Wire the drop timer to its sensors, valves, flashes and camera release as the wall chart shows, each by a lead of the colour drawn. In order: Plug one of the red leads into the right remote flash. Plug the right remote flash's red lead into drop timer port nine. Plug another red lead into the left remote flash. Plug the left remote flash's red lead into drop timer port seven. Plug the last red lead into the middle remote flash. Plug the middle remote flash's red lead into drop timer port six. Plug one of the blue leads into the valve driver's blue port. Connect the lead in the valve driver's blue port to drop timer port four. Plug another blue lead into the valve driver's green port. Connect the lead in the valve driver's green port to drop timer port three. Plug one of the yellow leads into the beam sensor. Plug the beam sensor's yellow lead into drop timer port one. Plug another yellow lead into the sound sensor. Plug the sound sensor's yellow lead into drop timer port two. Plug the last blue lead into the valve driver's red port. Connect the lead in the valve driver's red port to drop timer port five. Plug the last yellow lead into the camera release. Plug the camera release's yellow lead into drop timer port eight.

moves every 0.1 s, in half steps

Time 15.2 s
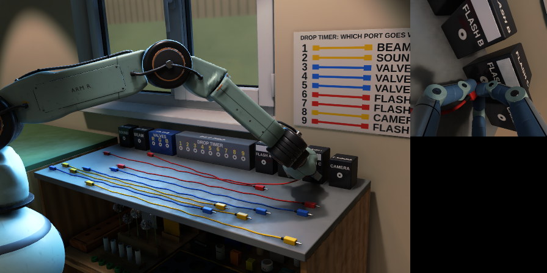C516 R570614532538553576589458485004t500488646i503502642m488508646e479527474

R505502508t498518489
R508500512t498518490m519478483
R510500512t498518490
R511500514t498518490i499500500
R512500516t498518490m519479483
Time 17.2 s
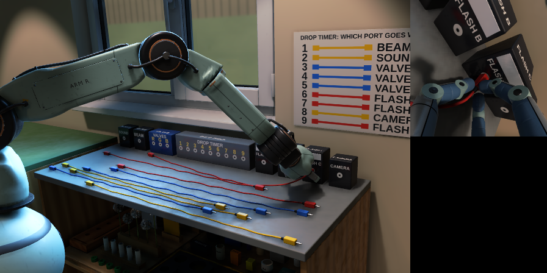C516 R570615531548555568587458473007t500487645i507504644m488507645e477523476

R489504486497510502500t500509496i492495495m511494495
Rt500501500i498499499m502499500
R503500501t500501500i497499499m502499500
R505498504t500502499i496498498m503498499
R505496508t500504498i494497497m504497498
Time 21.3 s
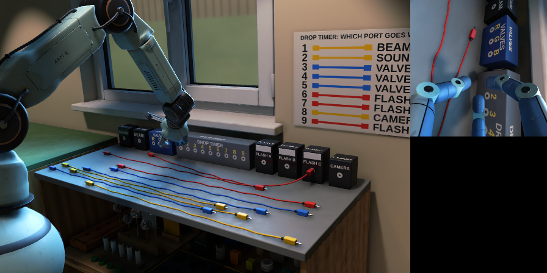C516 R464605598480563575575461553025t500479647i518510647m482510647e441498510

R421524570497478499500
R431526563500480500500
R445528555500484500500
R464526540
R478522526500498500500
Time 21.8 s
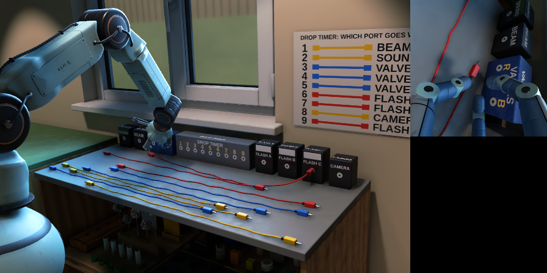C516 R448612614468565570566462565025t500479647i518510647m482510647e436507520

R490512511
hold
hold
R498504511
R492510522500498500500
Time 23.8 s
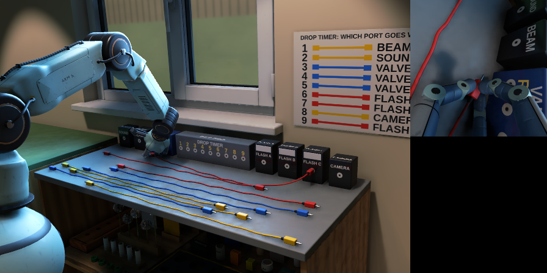C516 R443623624466564569564462567006t500488646i505503643m488510646e435521527

Rt500514493i487492491m518487488
Rt500512494i492495495m515487490
Rt500513493i491495494m517486488
Rt500515491i489494493m519485486
Rt500516491i488494492m520484485
hold
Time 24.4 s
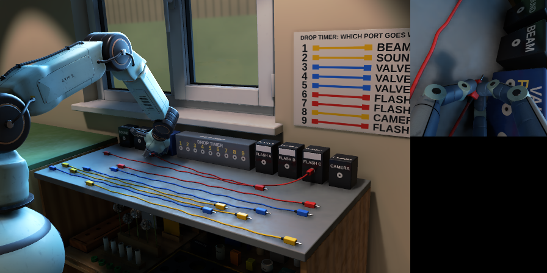C516 R443623624466564569564462567005t500489646i504503642m489509646e435521527

R502500499m519483485
R502486496
R506470491500502500500
R519450478500510500500t500511494i496498498m513487490
R534440461503518501500i497498499m513487491
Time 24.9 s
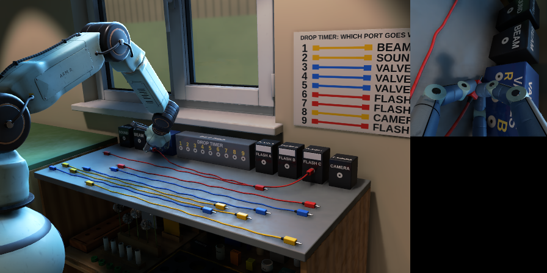C516 R447615621470564571567462563004t500488646i503502641m488509646e435515525

R549442443503524501500
R560450431503530501500m513486491
R568462425503534501500t500513493i496498497m514485489
R573472422504536502500t500515492i494497496m516484487
R575480421504536502500t500516491i492496495m519483486
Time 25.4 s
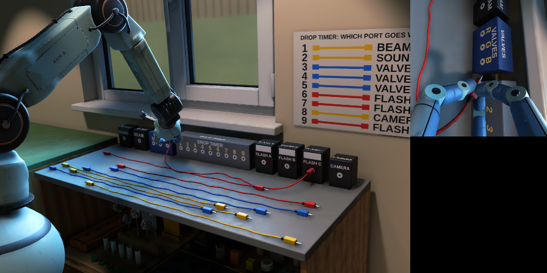C516 R464604601492561579583461539004t500488646i503502641m488508646e437497513

R576486422503534501500t500517490i492495494m519483485
R576492425502534499500
R578496426502536499500
R583502425504536500500
R582506428504534500500
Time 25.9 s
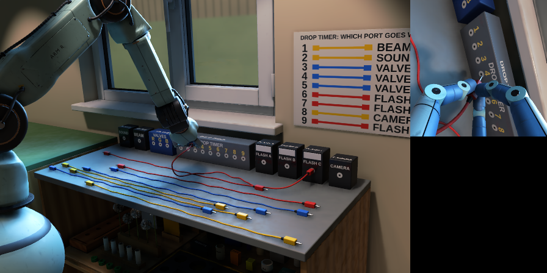C516 R486602580518558579591460509004t500488646i503502641m488508646e442491503

R584510432503536498500
R585514436503536498500i492496495m519482485
R586522442503536498500
R589528450503534498500
R582536469502530499500
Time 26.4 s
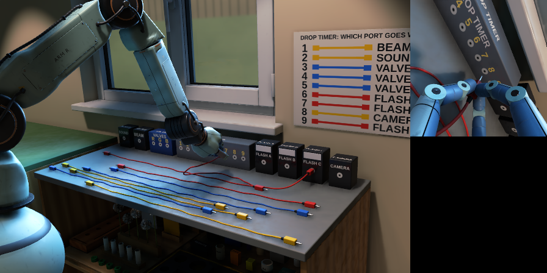C516 R510608564543555572589459478004t500488646i502502641m488508646e450494499

R569538489501524497500
R548532505501516497500t499518490i493496496m519481485
R528524513
R512512511
Rt499513492i501500500m513484489
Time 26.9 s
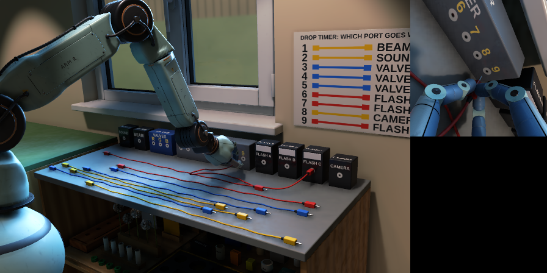C516 R520614565550554567586458470004t500488646i502501641m488507646e455503501

Rt499513493i501501501m512485490
Rt499514493m513485490
Rt499514492
R501500502500502500500
R500500504498508501500
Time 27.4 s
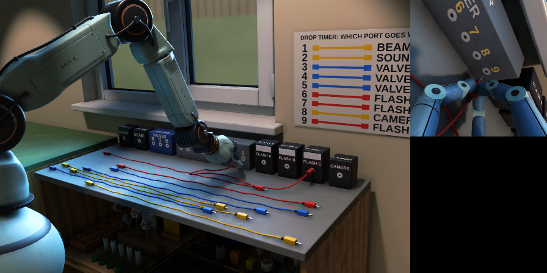C516 R520614565551555567585458469005t500488646i504502642m488507646e454503501

R503500508497512502500
R502498511497512502500
R503500508499510503500
hold
R501500502500502500500
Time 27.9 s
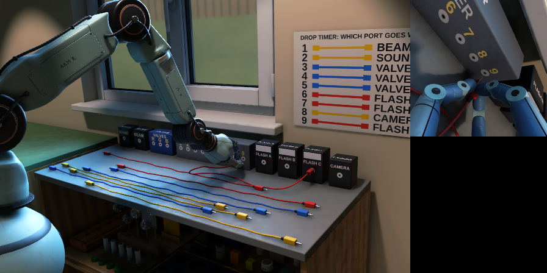C516 R521614566555556562583459463005t500488646i504502642m488507646e452503504

hold
hold
R501500502497502502500
R502500503495504503500t499515492i501499500m513484489
R504498507
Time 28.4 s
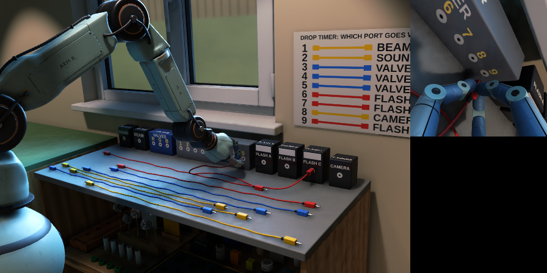C516 R521614567555558559583460462005t500488646i504502642m488507646e452502504

R505500508
R508502509
R509500511
R510500512
R511500514t499515491i499499499m514484488
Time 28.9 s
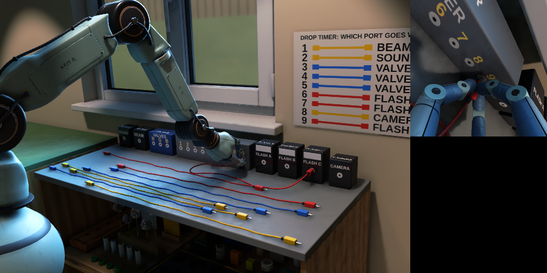C516 R523614569555559559583460462005t500488646i504502642m488507646e452504505

R512500516t499517491i496498498m517483487
R512500516t499518490i494497496m519482485
R512500516t499518490i493496496m520481485
R512500516t499518490m518482486
Rt499518490i494497497
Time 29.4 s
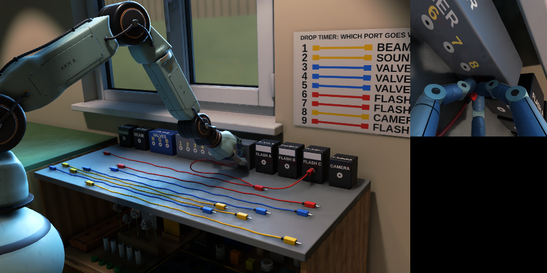C516 R524614571555559559583460462004t500488646i503501642m487507646e452505505

Rt500517491i488494492m522488486
hold
hold
R505502504t500509496i494497496m511493494
R502502499t500499500i500499500m500499500
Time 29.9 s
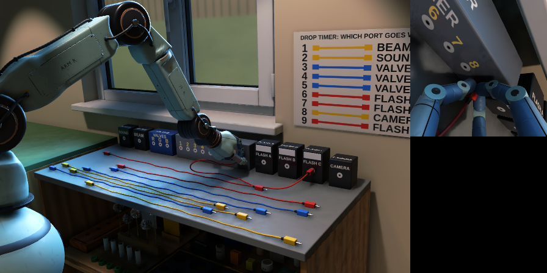C516 R524614571555559559583460462005t500487646i503501642m488508646e452505505

R499500498t500498500i502501500m498500500
R498498497t500496500i504502500m496501500
R494490490t500495500i508505502m495502500
R489480483500502500500t500495500i510506503m494502500
R487472475500512500500i509506504m498501501
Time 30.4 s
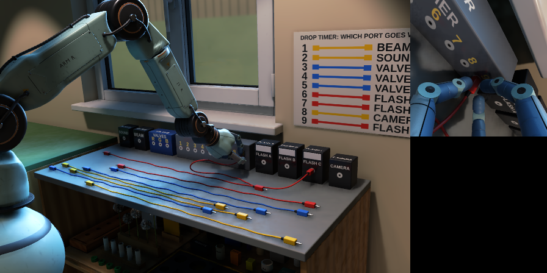C516 R523611568556558558583460461020t500481646i512506644m482511646e451502504

R485474474498522501500i507504503
R488478477498532501500i504503502
R491486479498536501500
R494490480498538501500
R496492479499538503500
